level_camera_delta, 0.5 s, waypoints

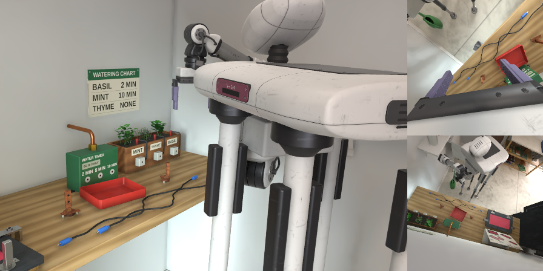R -24 195 1226, 0 100 0, -92 0 -38, 110. Base. Camera 554, 1 23 97, 100 -5 0

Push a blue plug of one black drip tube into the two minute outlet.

R438544445487521496446
